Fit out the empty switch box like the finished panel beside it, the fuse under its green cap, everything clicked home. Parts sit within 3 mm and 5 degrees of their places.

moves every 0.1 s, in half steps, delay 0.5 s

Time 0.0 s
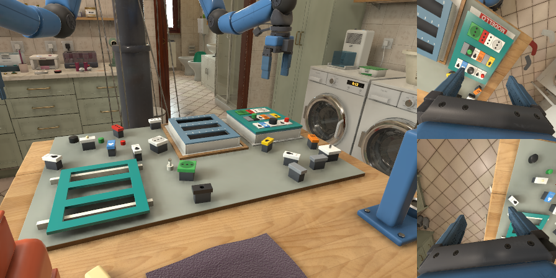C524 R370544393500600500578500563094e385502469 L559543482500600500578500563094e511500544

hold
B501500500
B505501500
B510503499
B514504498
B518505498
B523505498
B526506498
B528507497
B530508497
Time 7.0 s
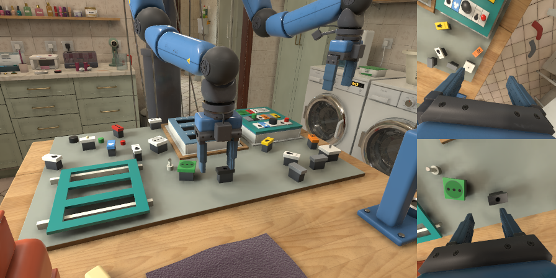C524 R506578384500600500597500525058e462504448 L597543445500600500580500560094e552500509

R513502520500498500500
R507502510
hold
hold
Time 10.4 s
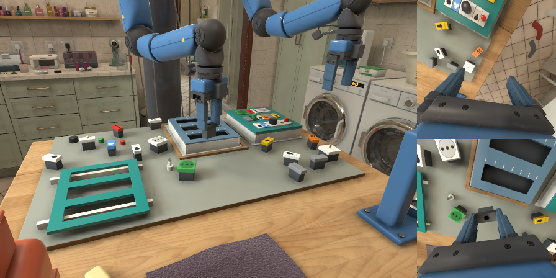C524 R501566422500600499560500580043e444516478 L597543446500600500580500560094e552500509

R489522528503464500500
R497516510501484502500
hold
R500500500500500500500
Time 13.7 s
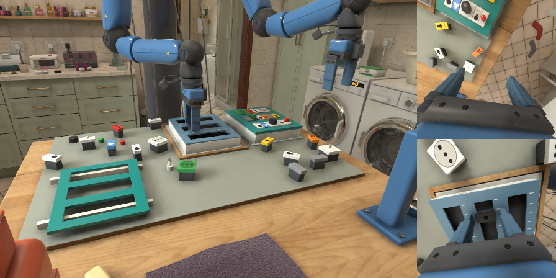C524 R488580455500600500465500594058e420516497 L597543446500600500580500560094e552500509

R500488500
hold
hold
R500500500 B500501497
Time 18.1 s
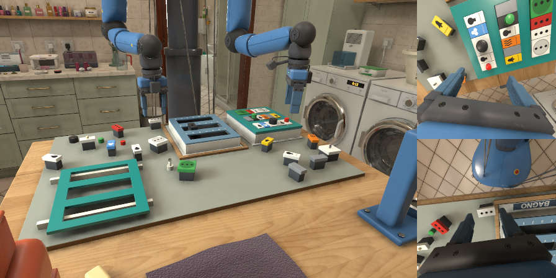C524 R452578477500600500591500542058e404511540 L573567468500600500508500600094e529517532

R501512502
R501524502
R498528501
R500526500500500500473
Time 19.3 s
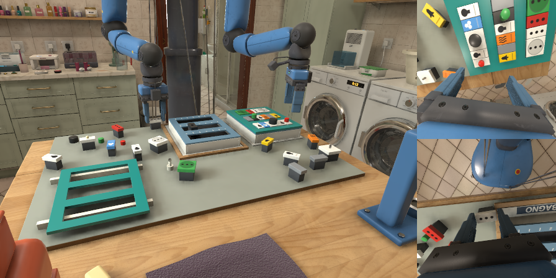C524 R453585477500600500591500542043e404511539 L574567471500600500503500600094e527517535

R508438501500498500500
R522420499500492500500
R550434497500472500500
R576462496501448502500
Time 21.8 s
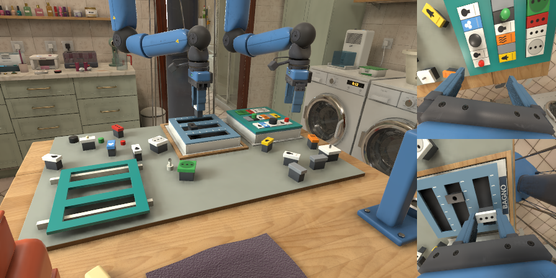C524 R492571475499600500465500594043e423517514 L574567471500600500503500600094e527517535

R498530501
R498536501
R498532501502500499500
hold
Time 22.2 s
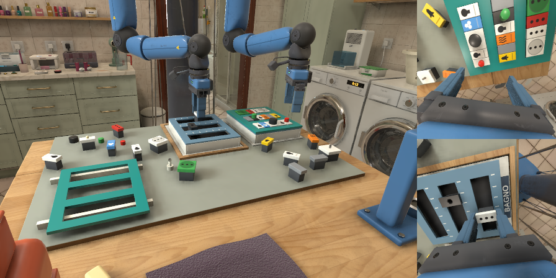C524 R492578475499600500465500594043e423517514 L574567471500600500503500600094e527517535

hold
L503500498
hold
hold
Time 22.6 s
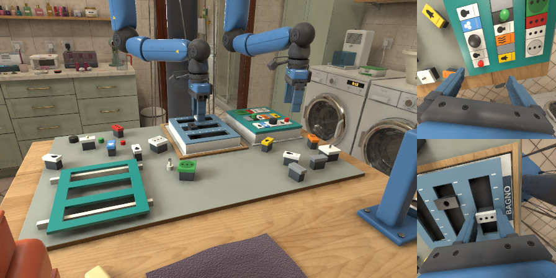C524 R492581475500600499465501594043e423517514 L574567471500600500503500600094e527517535

R500514500
R501502502501500502515
R501500502
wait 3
R500498500
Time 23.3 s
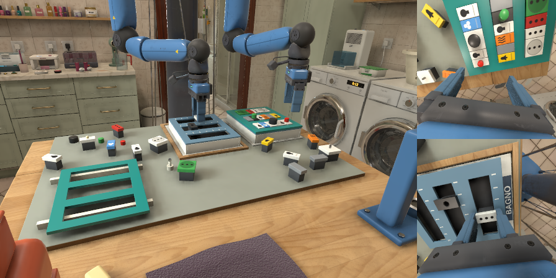C524 R492581475500600500465501594043e423517514 L574567471500600500503500600094e527517535

R500496500
R500486500
R493472498
R466460491500498500500
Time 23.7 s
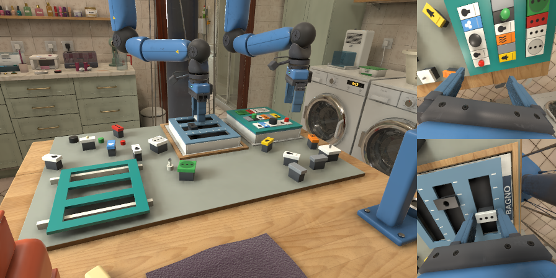C524 R493581475500600500465500594055e423517514 L574567471500600500503500600094e527517535

R435458483500496500500
R411472477500492500500
R395488473500488500500
R389498471500482500500
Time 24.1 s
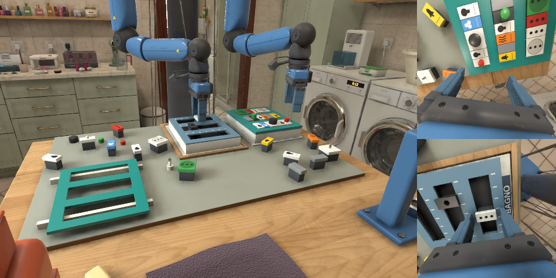C524 R493579475500600500465500594058e423517514 L574567471500600500503500600094e527517535

R389502471498478501500
R390502469498474501500
R389500468498472501500
R387502469500472503500
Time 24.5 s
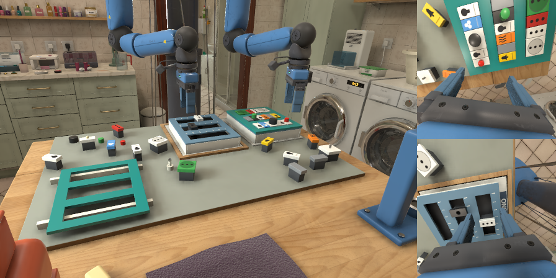C524 R480572471500600500461500592058e416517519 L574567471500600500503500600094e527517535

R389506471500474503500
R397516472498480501500
R409526475497484502500
R442530483498488504500
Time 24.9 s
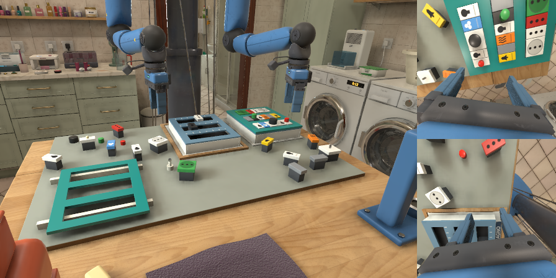C524 R455571465501600501447500585058e413514532 L574567471500600500503500600094e527517535

R474530492500494503500
R490518497
R497506500
hold
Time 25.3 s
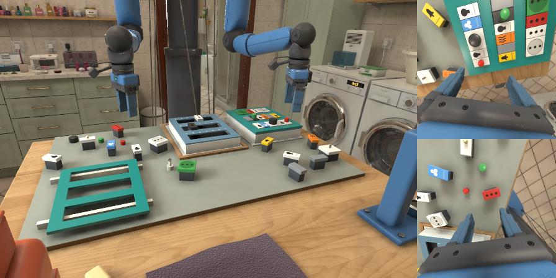C524 R432573459501600501432501574058e422514538 L574567471500600500503500600094e527517535

hold
R500512500
R500524500
R502528499
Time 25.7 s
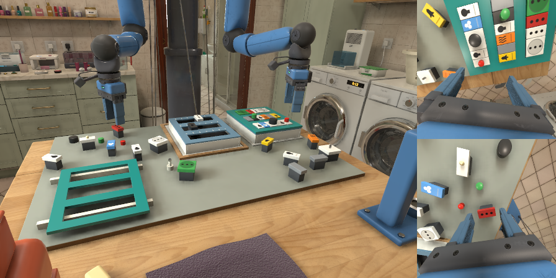C524 R424578457500600500428500570058e426514536 L574567471500600500503500600094e527517535

R502526499500500500473
R500516500
hold
hold
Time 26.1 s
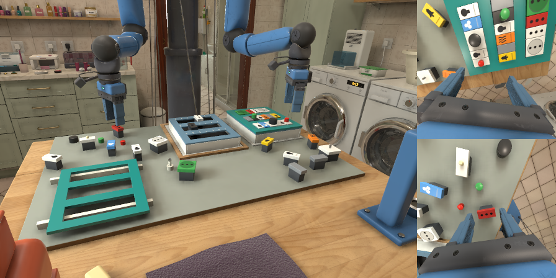C524 R424580457500600500428500570058e426514536 L574567471500600500503500600094e527517535

hold
hold
R500498500
R500486500
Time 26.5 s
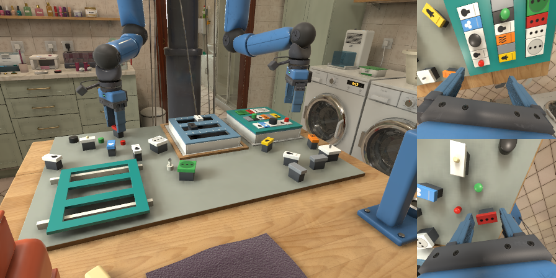C524 R424585457500600500428500570054e426514536 L574567471500600500503500600094e527517535

R501468502
R507440502
R518420504
R552432513500504500500
R587458523502508499500
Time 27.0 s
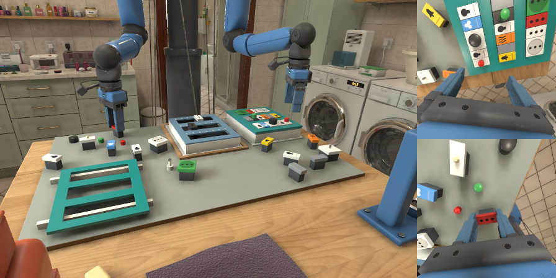C524 R424585457500600500428500570043e426514536 L574567471500600500503500600094e527517535

R606480529502514499500
R611494529502520499500
R613500528500526497500
R614500530500530497500
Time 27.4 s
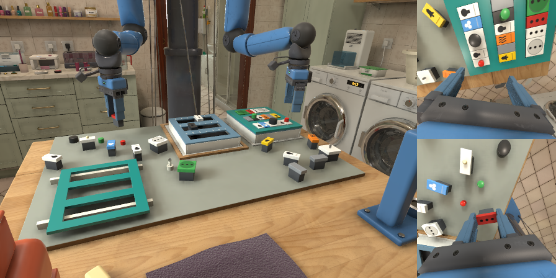C524 R426572457500600499428500570043e425514537 L574567471500600500503500600094e527517535

R614500530502530499500
R611502529502528499500
R606506529502524499500
R593512525502520499500
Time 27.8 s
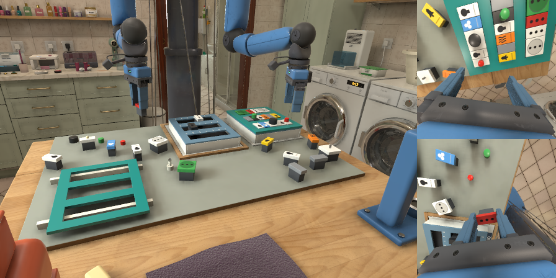C524 R447566462499600500436500577043e415514535 L574567471500600500503500600094e527517535

R562518516500514497500
R530522507500508497500
R511516504
hold
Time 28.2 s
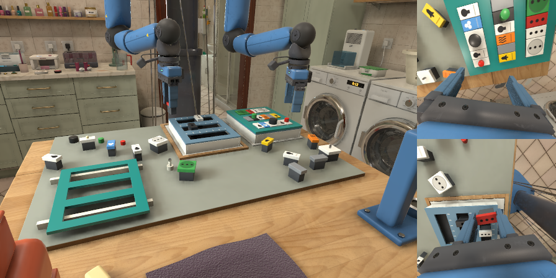C524 R472567469499600500454500589043e414516523 L574567471500600500503500600094e527517535

hold
hold
R502500499
R502506499
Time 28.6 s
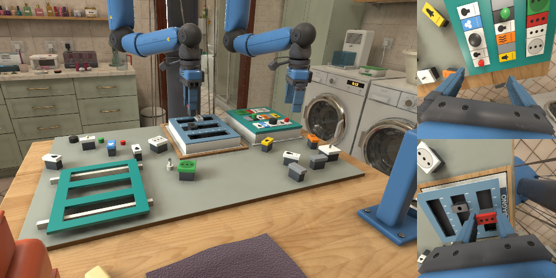C524 R486570472500600500464500593043e419517516 L574567471500600500503500600094e527517535

R499520498
R499532498
R500538500
R501536502
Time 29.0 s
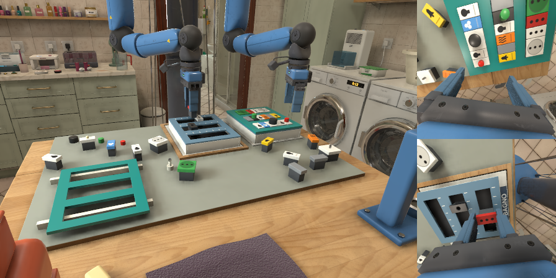C524 R486571472500600500465500594043e419517516 L574567471500600500503500600094e527517535

R500532500
R498530501
R498534501
R498530501
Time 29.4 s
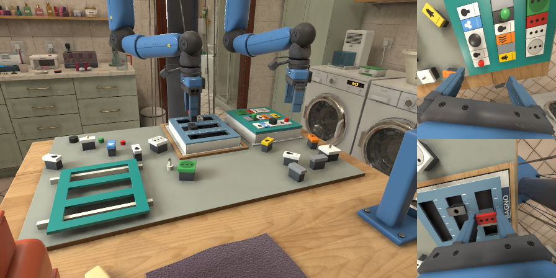C524 R486576472500600500465500594043e420517516 L574567471500600500503500600094e527517535

R498528501
hold
hold
R498514501
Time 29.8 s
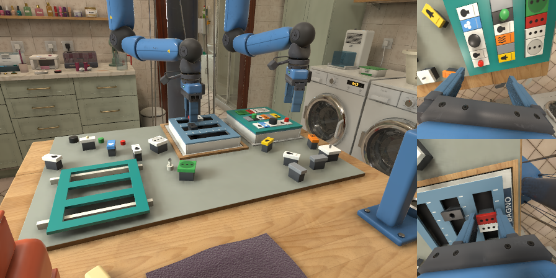C524 R486581472500600500465501594043e420517516 L574567471500600500503500600094e527517535

R498502501501500502515
R498500501
hold
hold
R500498500
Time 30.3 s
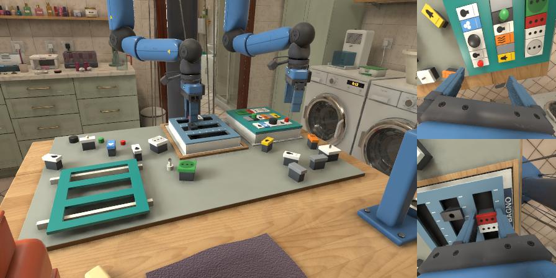C524 R486581472500600500465501594043e420517516 L574567471500600500503500600094e527517535

hold
R502496499
R500484500
R493470498
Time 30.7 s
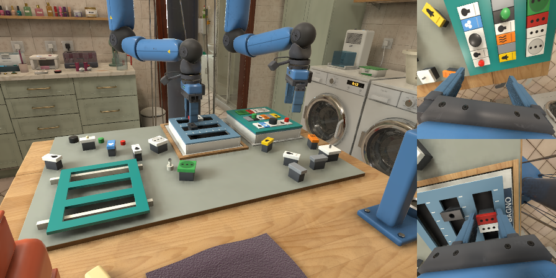C524 R486581472500600500465500594051e419517516 L574567471500600500503500600094e527517535

R468460484500506500500
R439458468500514500500
R413474457500526500500
R400490450500540500500
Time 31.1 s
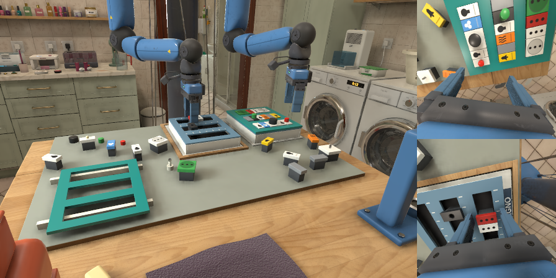C524 R486581472500600500465500594058e420517516 L574567471500600500503500600094e527517535

R395498446498554501500
R395500446498564501500
R395502446500568503500
R395502446500570503500
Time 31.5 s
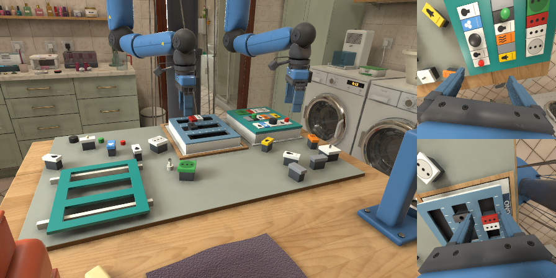C524 R479572469500600500469500595058e417517519 L574567471500600500503500600094e527517535

R395502446498570501500
R394500444498570501500
R394502444500568503500
R397504445500566503500
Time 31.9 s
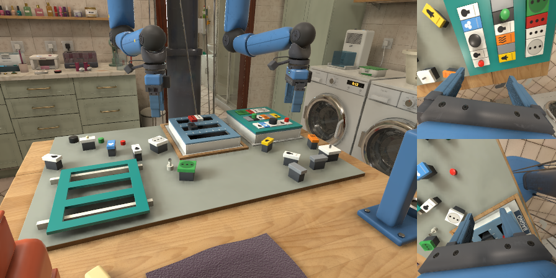C524 R457571457501600500508500600058e417516527 L574567471500600500503500600094e527517535

R403514450501560502500
R415526456501550502500
R444532472500536503500
R475530486498522501500
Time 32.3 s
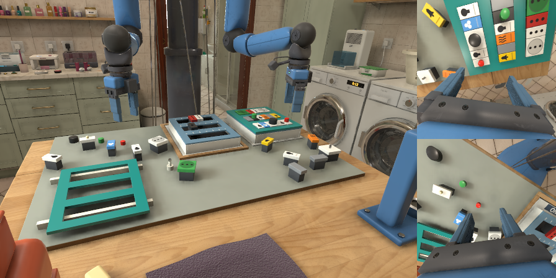C524 R434571445501600500557499582058e424517525 L574567471500600500503500600094e527517535

R492518496498510501500
hold
hold
hold
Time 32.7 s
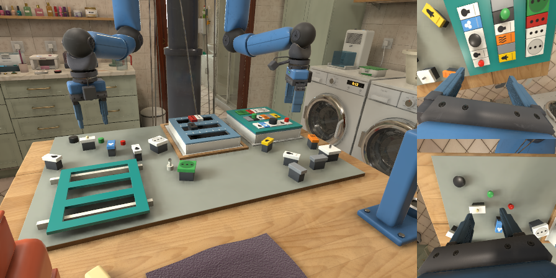C524 R413574435501600501587499549058e425517513 L574567471500600500503500600094e527517535

R500512497
R502524499
R500528500
R500526500500500500473
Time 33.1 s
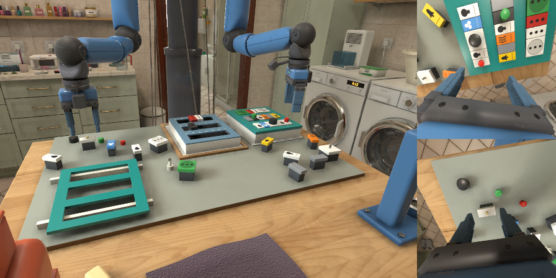C524 R409578433500600500592500540058e425517511 L574567471500600500503500600094e527517535

R500516500
hold
hold
hold
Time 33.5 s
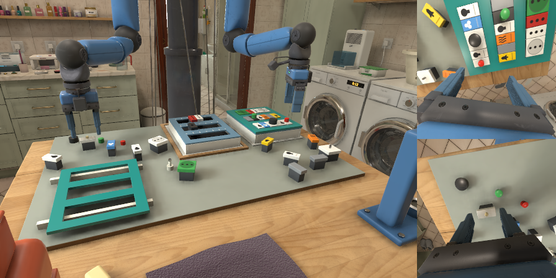C524 R409581433500600500592500540058e425517511 L574567471500600500503500600094e527517535

hold
R500496500
R500484500
R501466502
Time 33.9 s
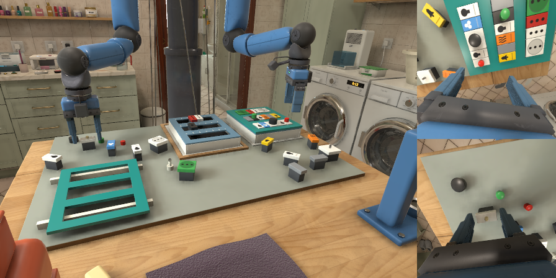C524 R409585433500600500592500540058e425517511 L574567471500600500503500600094e527517535

R508438501
R522418503500504500500
R559432509500510500500
R595460514502518499500
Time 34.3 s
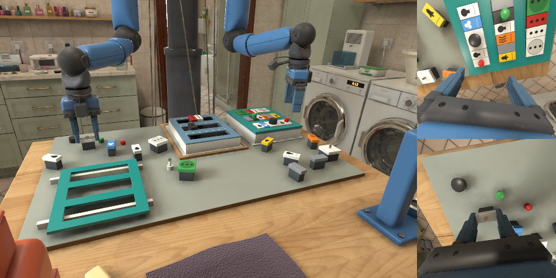C524 R409585433500600500592500540043e425517511 L574567471500600500503500600094e527517535

R614482515502530499500
R618496515502542499500
R619502516500552497500
R619502516499558498500
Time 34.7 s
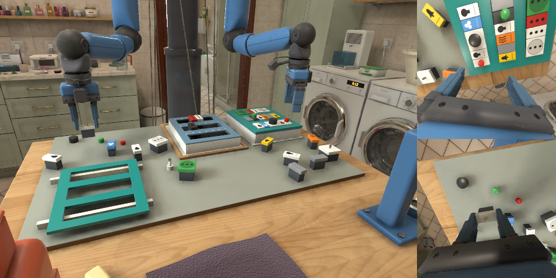C524 R412572433500600500592500539043e425517512 L574567471500600500503500600094e527517535

R619502516499560498500
R621500515500562497500
R621500515500562497500
R621500515500562497500
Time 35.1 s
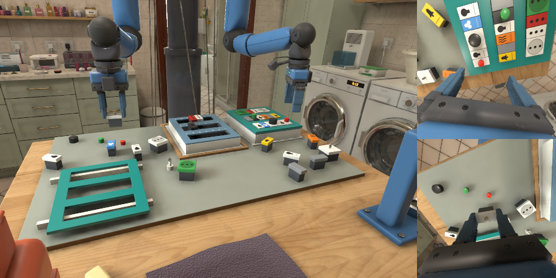C524 R435566436499600500598501518043e425517514 L574567471500600500503500600094e527517535

R619502516502562499500
R619502516502562499500
R619500516500560497500
R619500516500558497500
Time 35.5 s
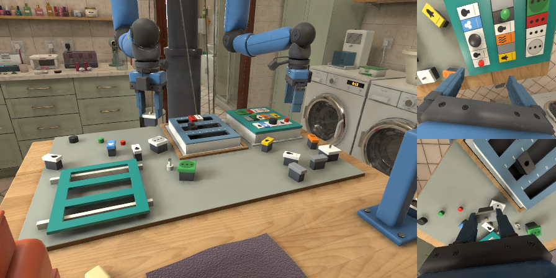C524 R461566439499600500596501473043e426517510 L574567471500600500503500600094e527517535

R614504515499550498500
R600510513500540500500
R566518508502528499500
R534522505500518497500
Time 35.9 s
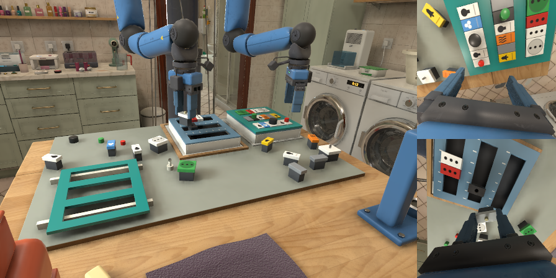C524 R487567442499600500573501432043e435516502 L574567471500600500503500600094e527517535

R511516502
hold
hold
hold
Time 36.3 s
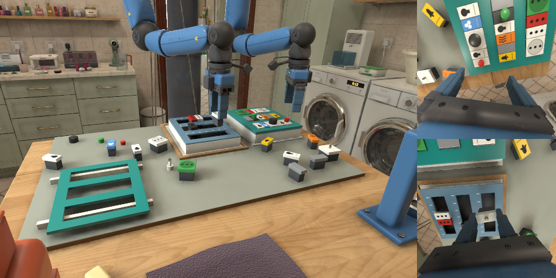C524 R511568445499600500543500410043e448512494 L574567471500600500503500600094e527517535

R501502502
R501506502
R500518500
R500530500
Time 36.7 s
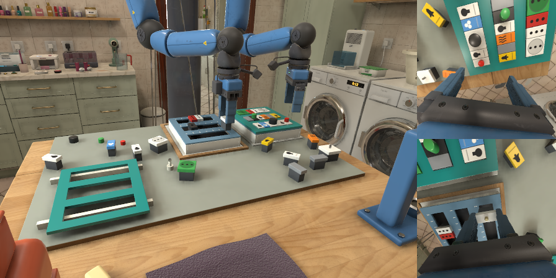C524 R515571446500600500535500407043e451511493 L574567471500600500503500600094e527517535

R498536501
R500536500
R500532500
R498530501
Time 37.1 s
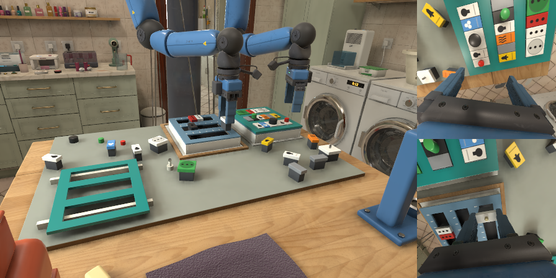C524 R515572446500600500536500407043e451512493 L574567471500600500503500600094e527517535

R498536501
R498534501
R498528501
hold
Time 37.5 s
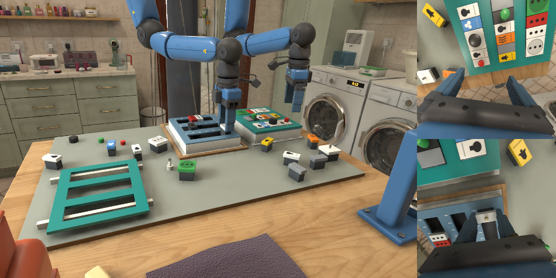C524 R515579446500600500536500407043e452511493 L574567471500600500503500600094e527517535

hold
hold
R498514501
R498502501500500500515
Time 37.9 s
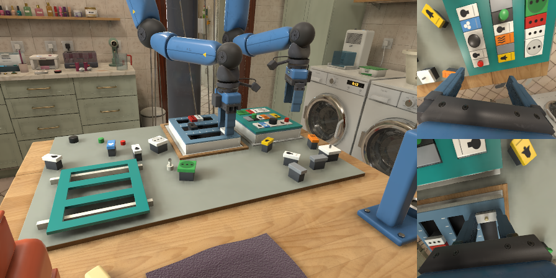C524 R515581446500600500536500407043e452511493 L574567471500600500503500600094e527517535

R498498501
hold
hold
hold
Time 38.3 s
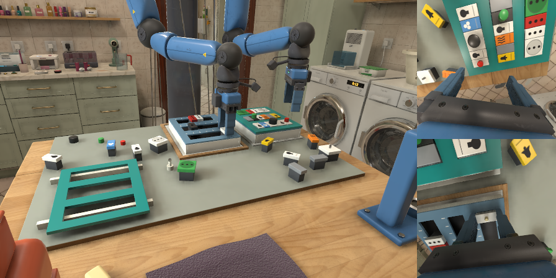C524 R515581446500600500536500407043e452511492 L574567471500600500503500600094e527517535

hold
R502498499
R502486499
R498472494
